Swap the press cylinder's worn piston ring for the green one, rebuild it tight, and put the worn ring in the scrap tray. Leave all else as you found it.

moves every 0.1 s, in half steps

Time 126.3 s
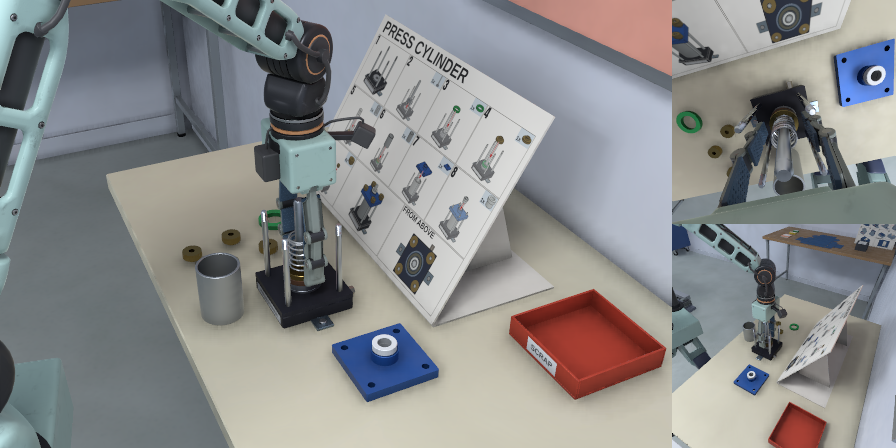C533 R487655463499600500544500410062e446537402

hold
hold
R501500501500500500460
R501500501500500500460
R500500500500500500460
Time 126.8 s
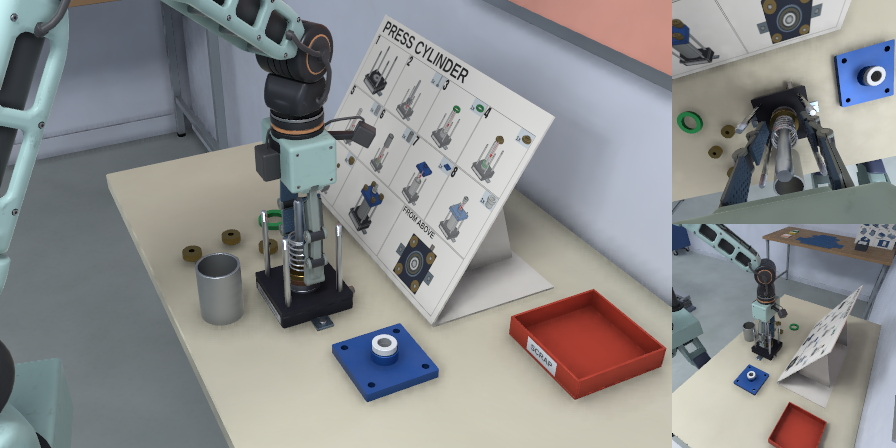C533 R487655463499600500544500410053e446538402

R500500500500500500460
R500500500500500500490
R500500500500500500490
R500496500500500500490
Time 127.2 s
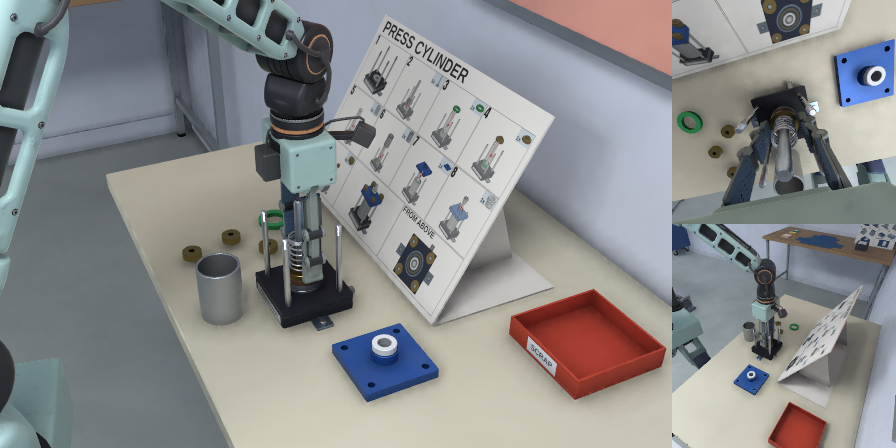C533 R487655463499600500544500410048e446538402

R500482500
R500464500
R500436500
R500414500
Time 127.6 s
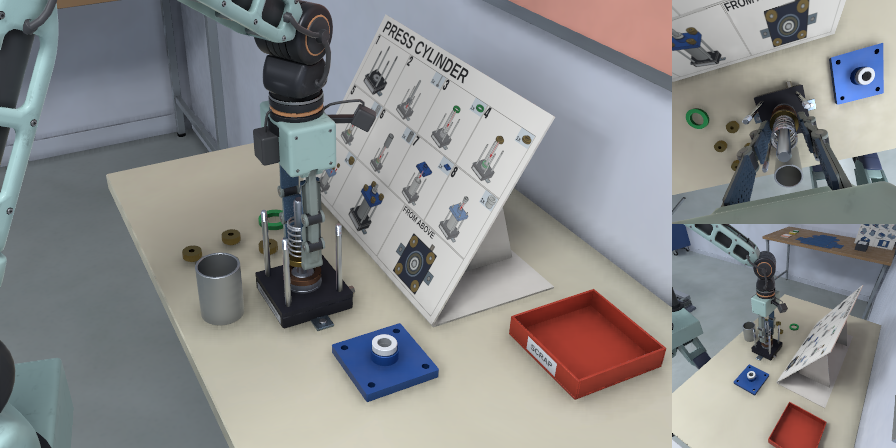C533 R487647463499600500544500410047e444536399

R500400500
R500398497
R500408494
R500426486
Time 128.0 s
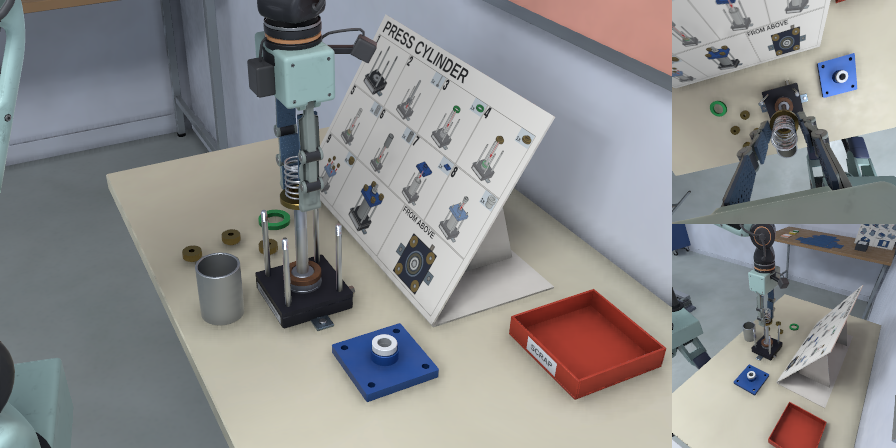C533 R488628463499600500544500410047e439532393

R499452463
R497478439
R496508421
R497534411
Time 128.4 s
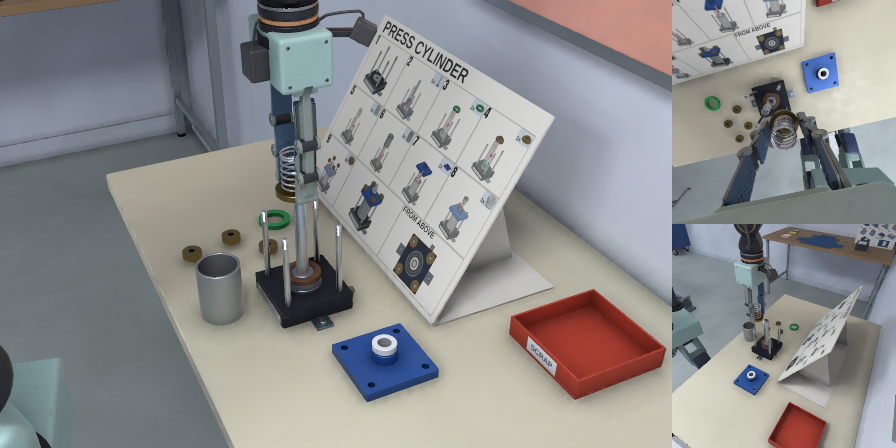C533 R487620453499600500544500410047e432529385

R497556414
R497570422
R496582435
R496590446
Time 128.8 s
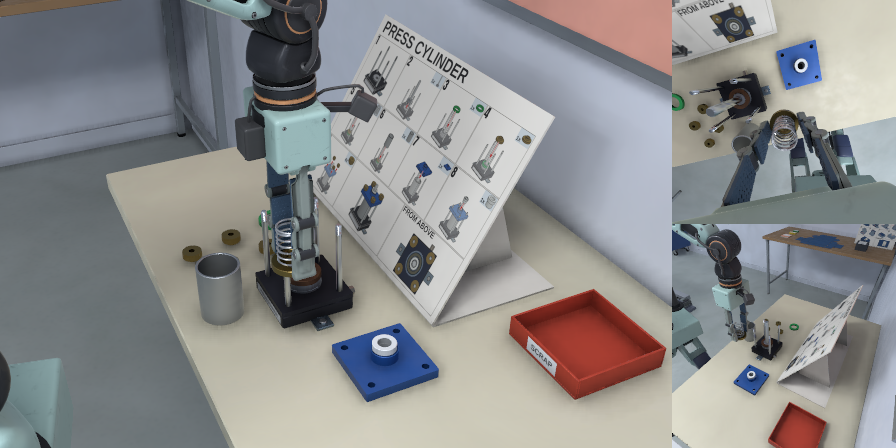C533 R487636434499600500544500410047e429528379

R498594459
R498598470
R500588483
R500574492
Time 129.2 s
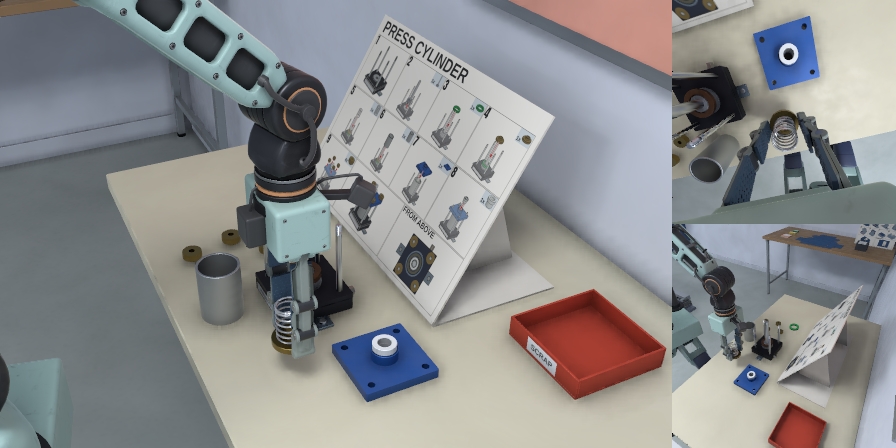C533 R486654427499600500544500410047e435529383

R500554494
R500536497
R500522500
R499514501
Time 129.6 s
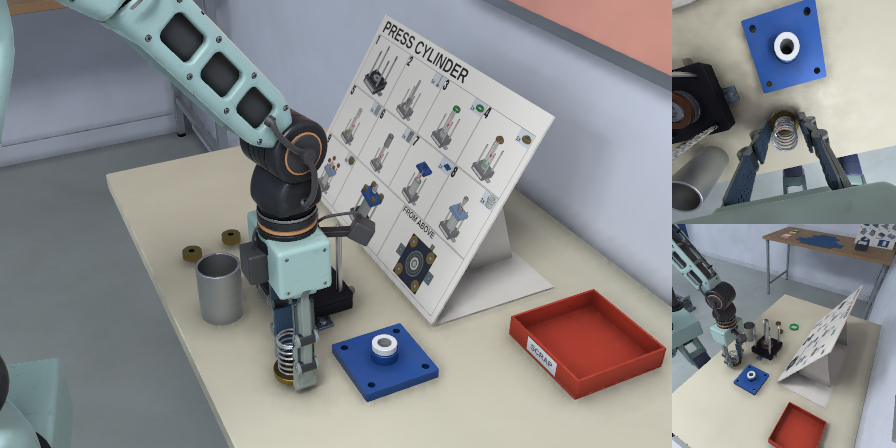C533 R486666426499600500544500410047e441531387

R499506501
hold
hold
R500502500500500500514
